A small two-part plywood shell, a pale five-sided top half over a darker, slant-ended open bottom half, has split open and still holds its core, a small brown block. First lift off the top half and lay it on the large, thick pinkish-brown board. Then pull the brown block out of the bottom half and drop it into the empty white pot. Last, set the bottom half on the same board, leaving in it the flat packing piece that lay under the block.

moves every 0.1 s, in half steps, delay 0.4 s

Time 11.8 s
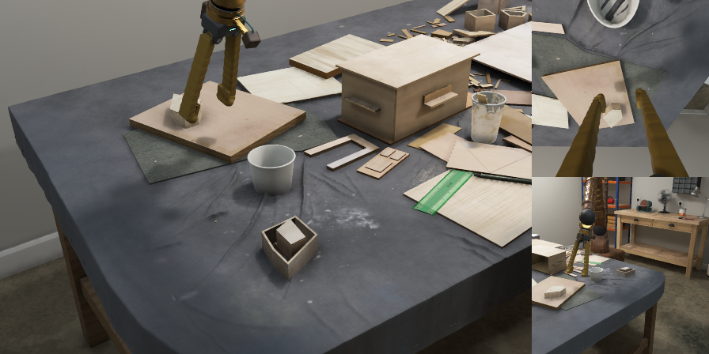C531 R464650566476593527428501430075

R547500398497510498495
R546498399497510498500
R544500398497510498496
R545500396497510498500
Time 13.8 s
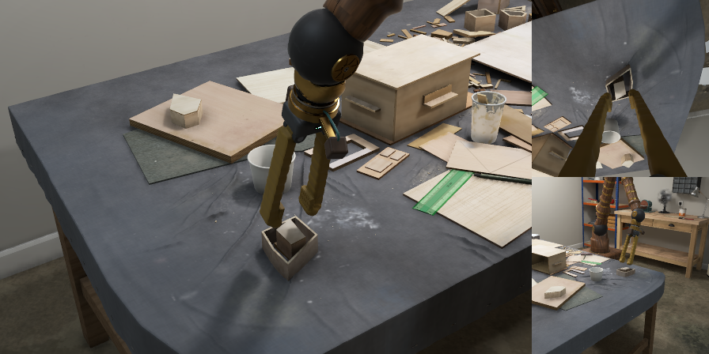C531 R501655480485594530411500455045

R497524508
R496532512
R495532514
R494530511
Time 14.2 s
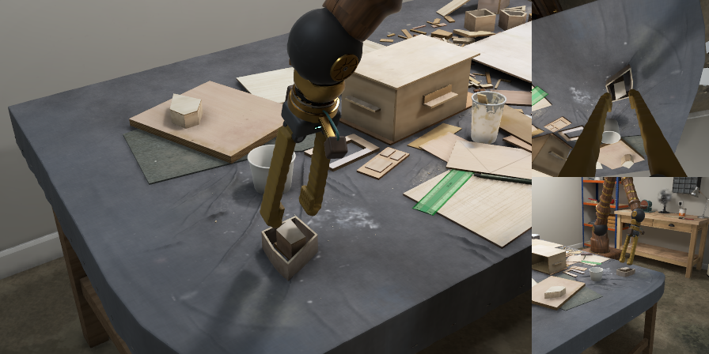C531 R501655480485594529411500455045

R497524508
R499512504
hold
hold
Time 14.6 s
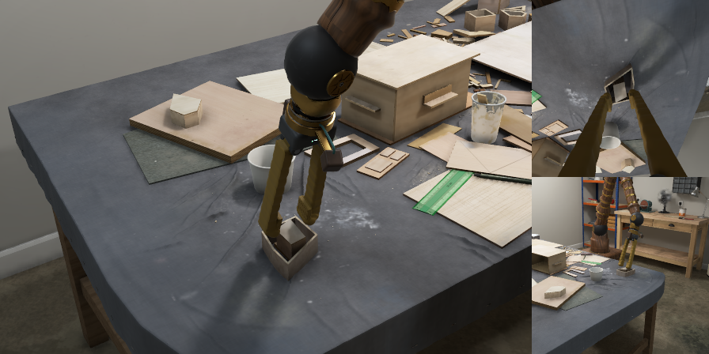C531 R500662482485595529411500455045

R500500500500500500474
hold
hold
hold
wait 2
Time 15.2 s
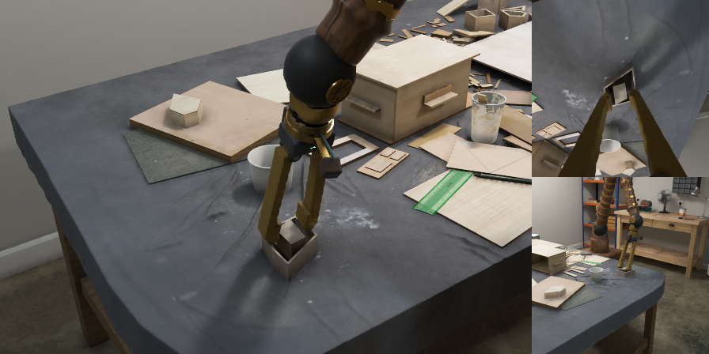C531 R500664483485595529411500455045

hold
hold
hold
hold
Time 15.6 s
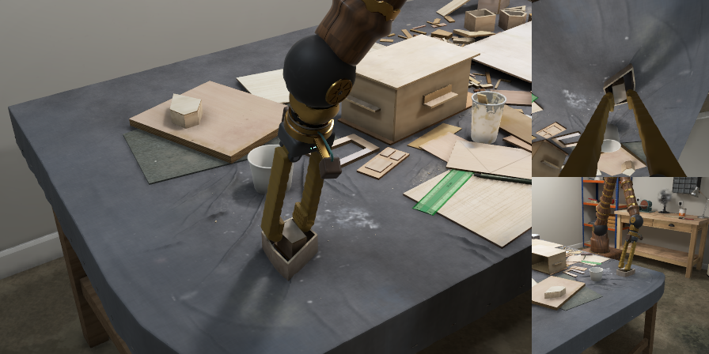C531 R500664483485595529411500455032

hold
hold
R500484500
R500470500
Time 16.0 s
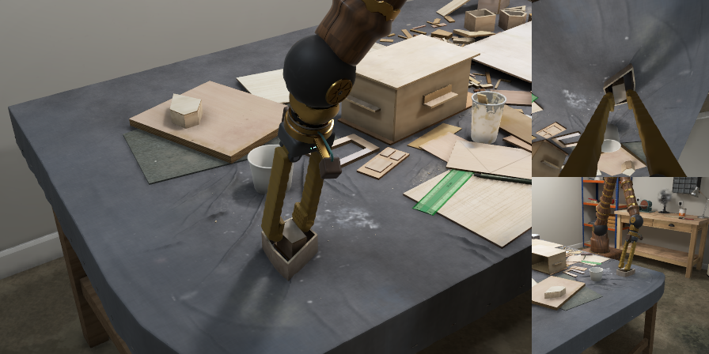C531 R500664483485595529411500455032

R500454500
R500448500
R500452500
R500466500
R500484500
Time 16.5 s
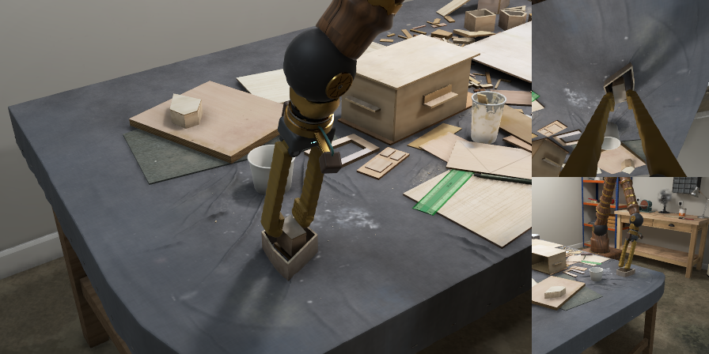C531 R500660483485594529411500455032

hold
hold
R499496514500498500500
R497494530500494500500
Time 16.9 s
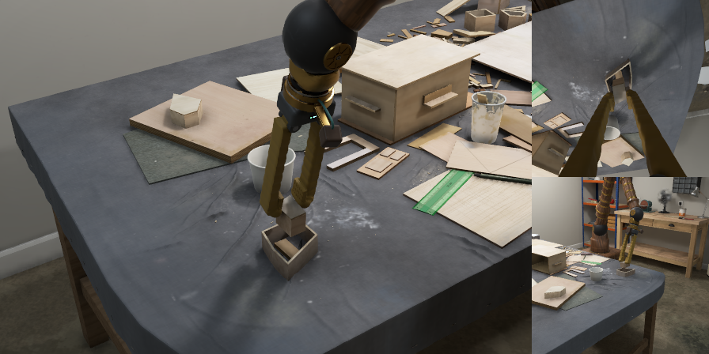C531 R500651483485595529411500455032

R493492550500490500500
R488488566502486501500
R486484585502482501500
R485482596502480501500
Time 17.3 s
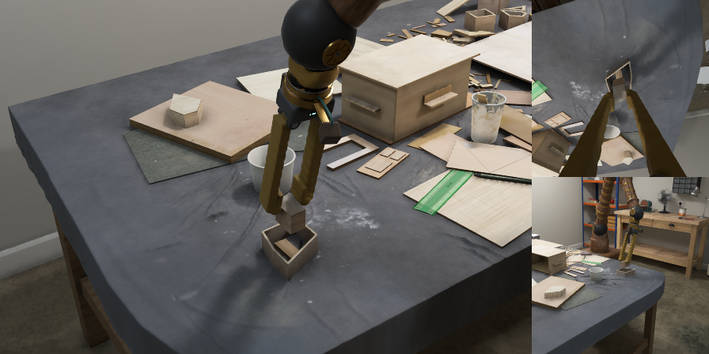C531 R499651485485595529411500454032

R483482600502480501500
R483482600503480500500
R486484599503480500500
R487486598503482500500
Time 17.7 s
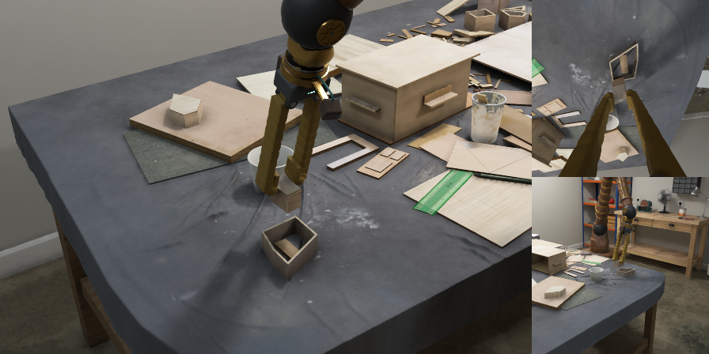C531 R497648500482595527417500444032

R486494585503484502500
R487502570503486502500
R494510545502490501500
R498514523502494501500
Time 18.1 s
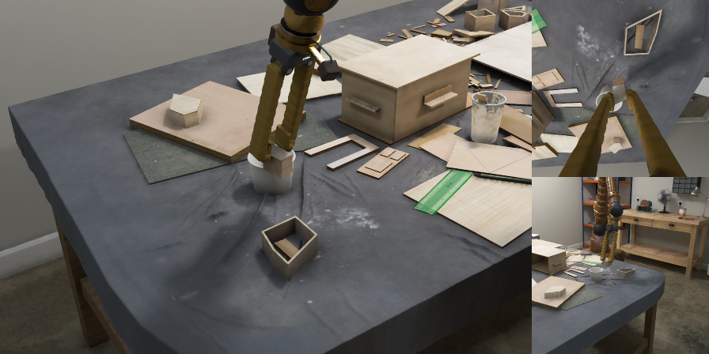C531 R494645522478595523426500432032

R500510510
hold
hold
hold
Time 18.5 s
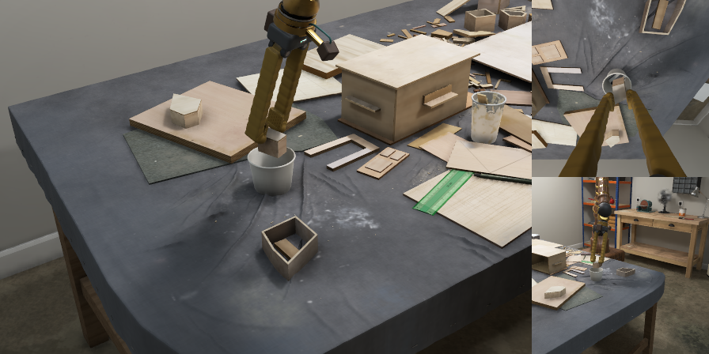C531 R491646535476595521433500426032

hold
R500514500
R500526500
R502532501
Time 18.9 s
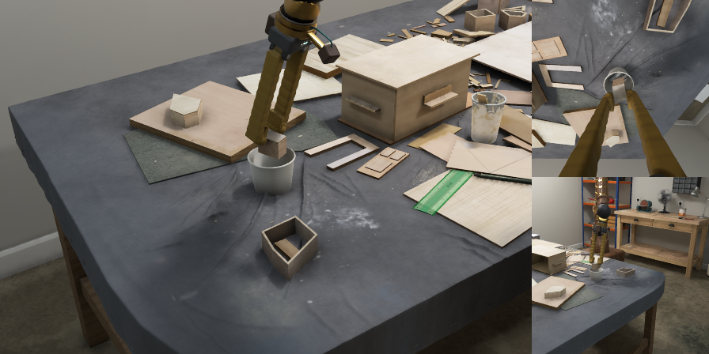C531 R491647535475594522434500425032

R502526501500500500513
R500514500
R500504500
hold
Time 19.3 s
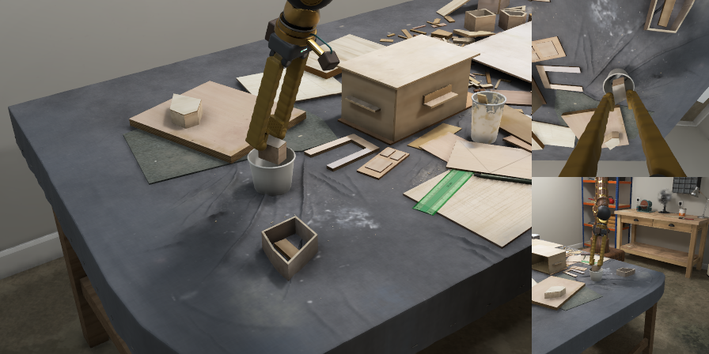C531 R491650535475594522434500425032

hold
hold
hold
hold
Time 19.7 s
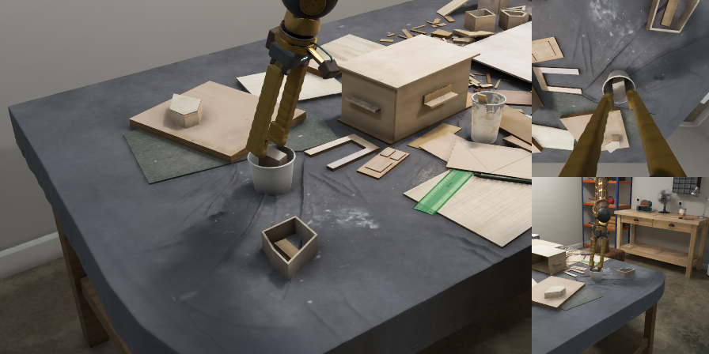C531 R492653536475594522434500425038

R504486495500502500500
R508474486500504500500
R514470465500508500500
R518476443500512500507
R520488420500512500500
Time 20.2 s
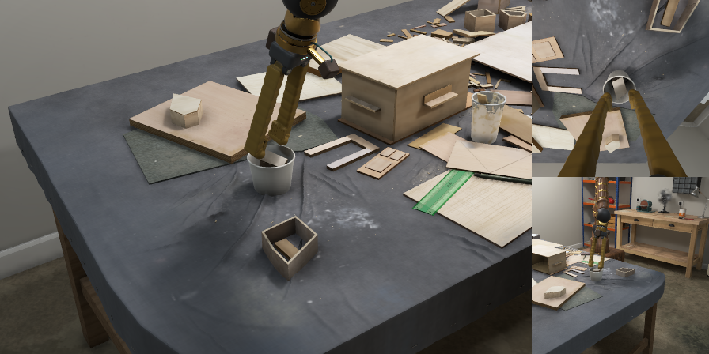C531 R492653535475594522433500425045

R518500406500512500520
R518508399500514500500
R520512397498514499534
R517512398498514499500
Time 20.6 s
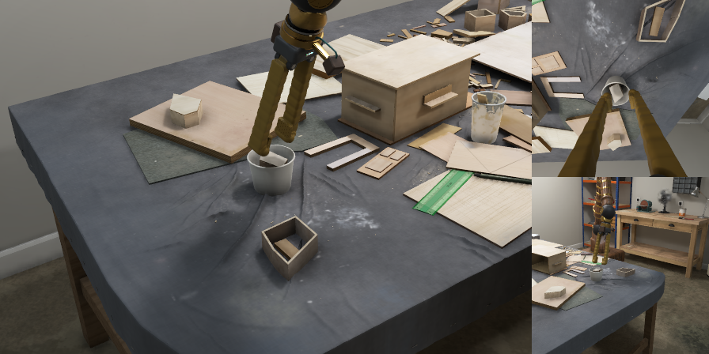C531 R495648524477594524428500431045

R517514398498514499535
R518514399498512499500
R518516403497512500528
R515520416497510500500
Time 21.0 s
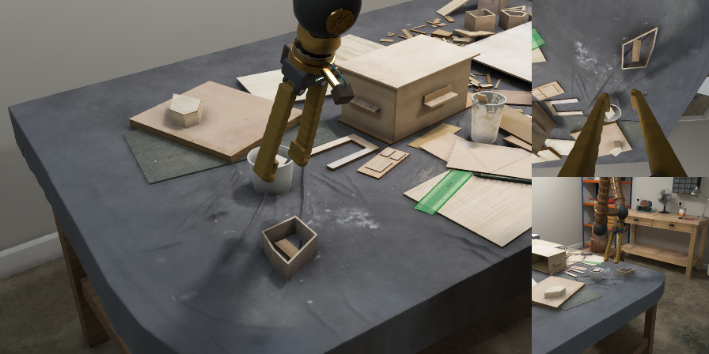C531 R499650502479594528421500439063

R512524434498510499512
R507524458
R504520478497502500500
R502512491
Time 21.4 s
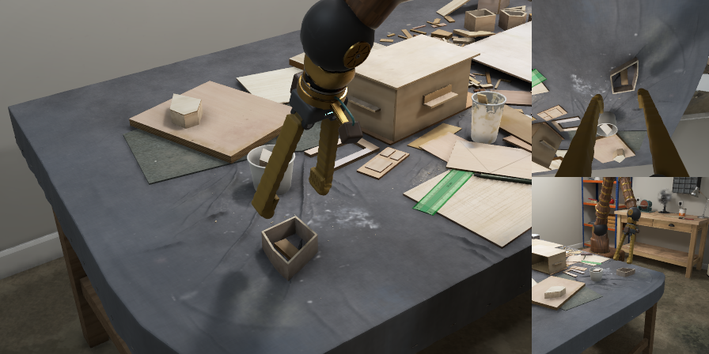C531 R502653482481594530416500446099

hold
R500500500498500499500
hold
hold
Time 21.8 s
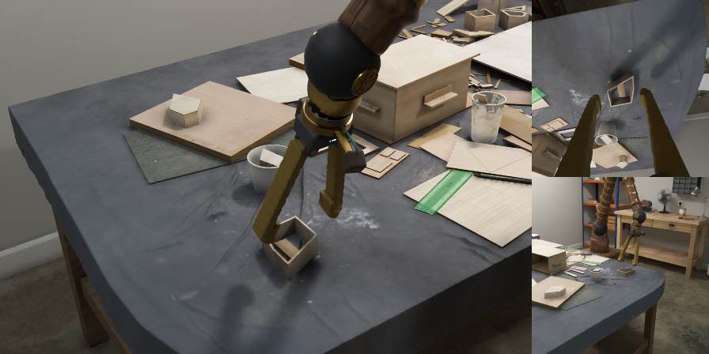C531 R504657476482594530414500449102

R499516504
R494532511
R491548516
R488554519500500500492
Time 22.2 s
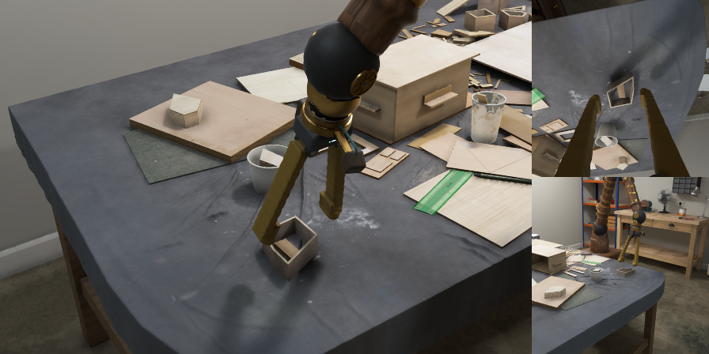C531 R504657476482594530414500449102

R491550516
R493536510
R496516505
R499504502
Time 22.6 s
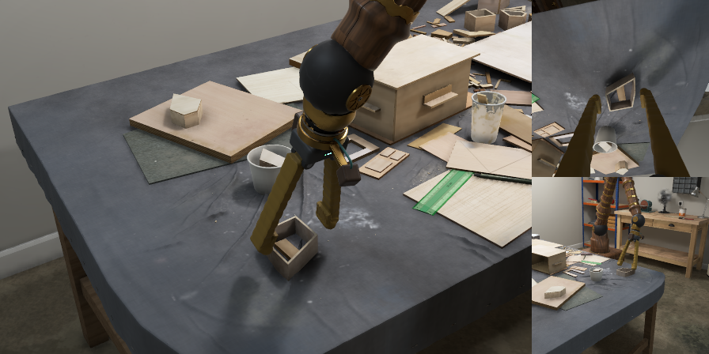C531 R502667479483594530414501449102

hold
R500500500500500500476
hold
hold
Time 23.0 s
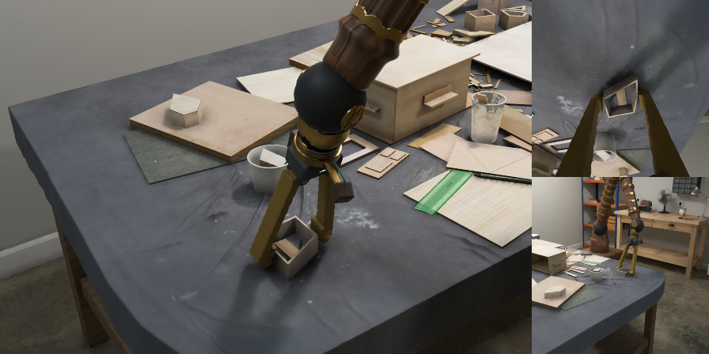C531 R501671480483594530414500449094

hold
hold
hold
hold
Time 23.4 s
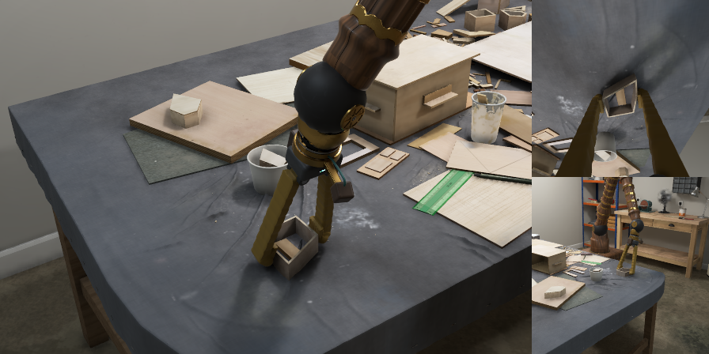C531 R501672480483594530414501449086

hold
R500486500
R501470498
R501452498
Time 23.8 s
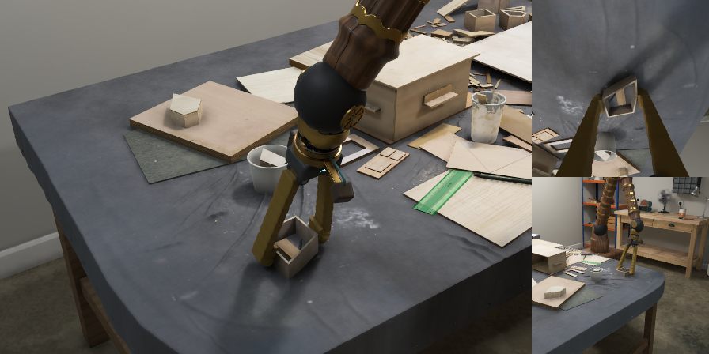C531 R501672480483594530414501449086

R500446500
R500452500
R500468500
R500482500
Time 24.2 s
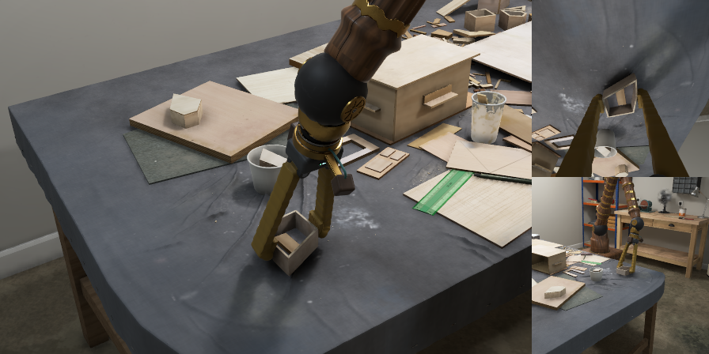C531 R501666480483594530414500449085

hold
hold
hold
R496494515
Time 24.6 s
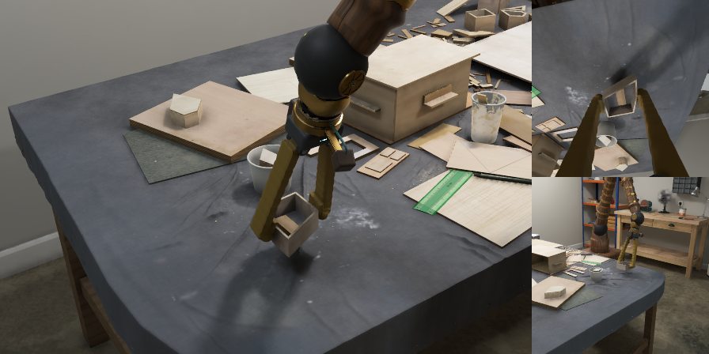C531 R501659480483594529414500449085

R492488534500498500500
R488478556500496500500
R482470574502494501500
R478464589502494501500
R476462599502494501500
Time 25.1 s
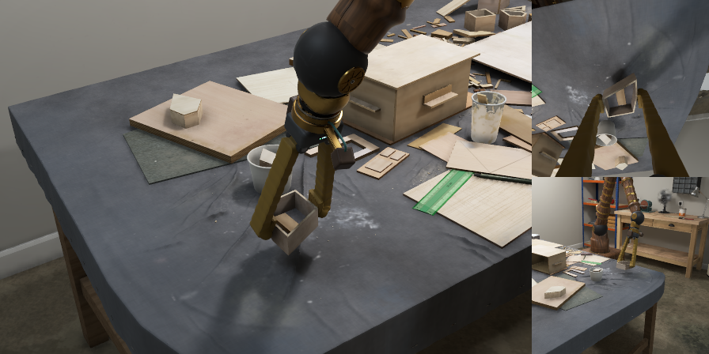C531 R500658482483594529414500449085

R475464604503492500500
R475466606503492500500
R475472606503492500500
R474478608504492501500
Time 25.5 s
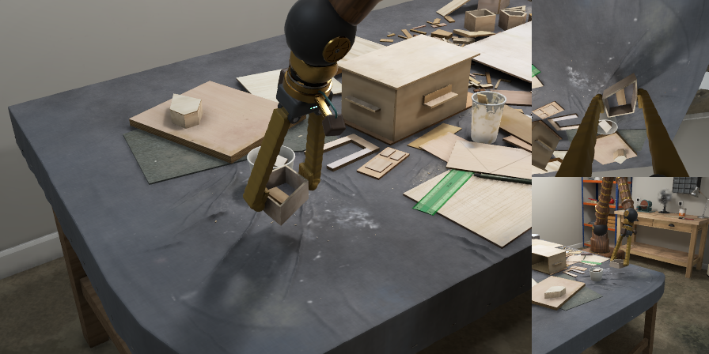C531 R496651498481594528417500445085

R474486608504492501500
R474492608504492501500
R473500610503492500500
R473506610502492501500
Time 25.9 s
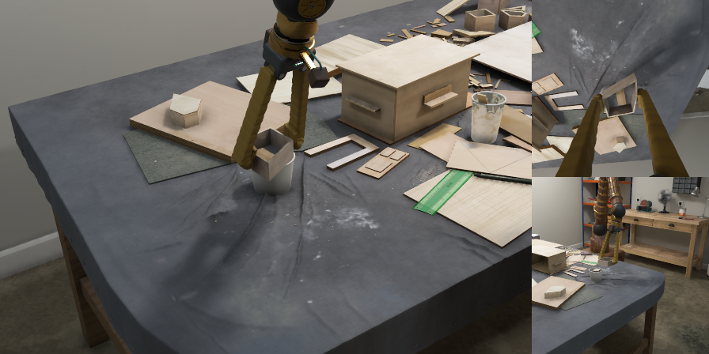C531 R491645521480594527420500440085

R474512611503494502500
R476514609504494501500
R474514608504492501500
R474516608503492500500
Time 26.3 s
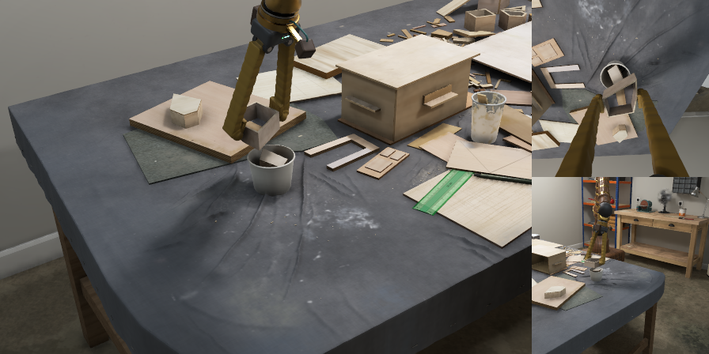C531 R486644542479594526424501435085

R474516608502492501500
R475522606502492501500
R478536596503494502500
R480552583504494501500
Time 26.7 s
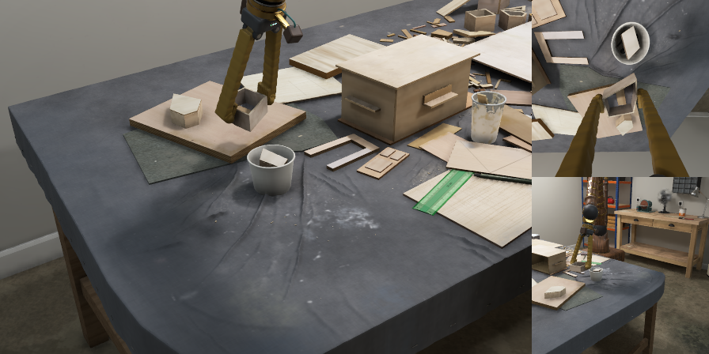C531 R481647565478594525427501431085

R486558555
R492556527
R497544508
R500532500
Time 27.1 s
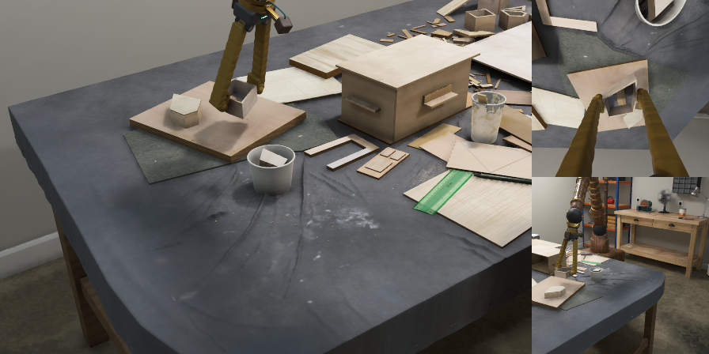C531 R475652587477594523431501427085

R501514498
hold
hold
hold
